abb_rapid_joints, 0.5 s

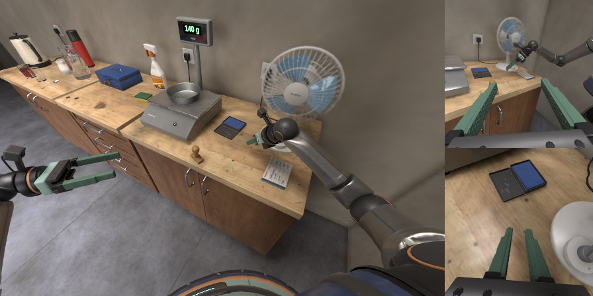R joints 28 40 -23 103 -146 74 20, 566 -284 933, 63 7 -77, 12 -99 1, 22. L joints 24 34 -1 88 -62 87 -55, 460 179 1071, 9 -99 -7, -97 -10 24, 80. Torso joints 391. Camera 118 -23 1412, 67 -19 -72, -28 -96 0
T_ROB_R: MoveAbsJ [27.8,39.5,-23.2,102.7,-145.5,73.5,20.2], vmax, fine, tool0;
T_ROB_R: g_MoveTo 22.3;
T_ROB_L: MoveAbsJ [23.7,33.5,-1.5,87.8,-62.1,86.6,-54.9], vmax, fine, tool0;
T_ROB_L: g_MoveTo 80.0;
Set_torso [390.7];

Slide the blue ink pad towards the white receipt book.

T_ROB_R: MoveAbsJ [46.4,23.9,-32.4,72.9,-151.7,66.7,17.2], vmax, fine, tool0;
T_ROB_L: MoveAbsJ [23.7,33.5,-1.5,87.7,-62.1,86.7,-55.0], vmax, fine, tool0;
